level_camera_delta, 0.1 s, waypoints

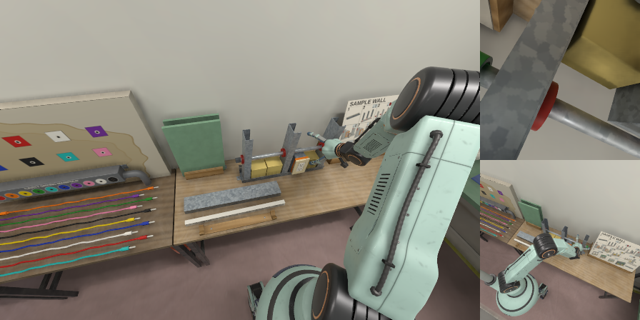R 389 606 589, -16 66 74, -98 0 -21, 142, tips 0 -98 137, 73 42 146, -73 42 145. Base. Head -12 50. Camera 759, 0 77 64, 100 0 0

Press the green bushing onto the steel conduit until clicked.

R502500501t500500500i494496501m505497501 B500500500 E503500
